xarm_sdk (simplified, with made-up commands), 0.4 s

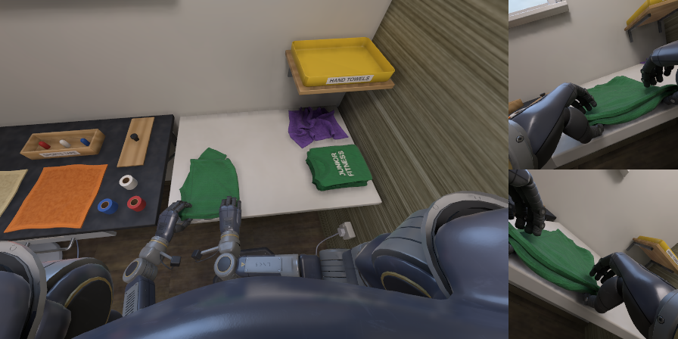R 332 70 831, 57 -5 -82, 82 0 57, 37, tips 15 21 124, 21 74 125, 4 73 125, -12 72 122, -28 73 110. L 332 225 831, 51 -42 -75, -82 0 -57, 37, tips 15 -21 124, 20 -74 124, 4 -72 125, -12 -71 121, -28 -72 109. Base. Head -6 60. Camera 97 -6 1536, 50 -5 -87, -11 -99 0
right.set_servo_cartesian([332.3, 70.3, 831.2, 145.3, 2.4, 88.6])
right.set_gripper_position(329)
right.move_thumb(14.9, 21.0, 123.7)
right.move_index(20.7, 73.6, 125.0)
right.move_middle(3.8, 72.6, 124.7)
right.move_ring(-12.3, 71.6, 121.8)
right.move_little(-27.6, 72.6, 109.6)
left.set_servo_cartesian([332.3, 225.3, 831.2, -142.9, -20.2, -104.5])
left.set_gripper_position(327)
left.move_thumb(14.7, -21.0, 124.0)
left.move_index(20.5, -73.5, 124.4)
left.move_middle(4.1, -72.4, 124.8)
left.move_ring(-12.2, -71.1, 121.2)
left.move_little(-28.1, -71.6, 109.4)
base.move(0.0, 0.0, 0.0)
head.move(-6.1, 60.0)

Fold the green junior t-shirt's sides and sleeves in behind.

right.set_servo_cartesian([311.5, 70.3, 833.2, 144.5, 2.5, 88.4])
right.set_gripper_position(313)
right.move_thumb(14.8, 21.4, 124.4)
right.move_index(20.6, 72.1, 124.8)
right.move_middle(3.9, 72.3, 125.2)
right.move_ring(-12.1, 71.7, 121.7)
right.move_little(-27.2, 73.8, 109.3)
left.set_servo_cartesian([311.2, 225.3, 833.8, -141.9, -20.2, -105.1])
left.set_gripper_position(311)
left.move_thumb(14.9, -21.6, 124.3)
left.move_index(20.8, -72.0, 125.3)
left.move_middle(3.7, -72.0, 125.3)
left.move_ring(-12.1, -72.4, 121.2)
left.move_little(-27.4, -74.3, 109.7)
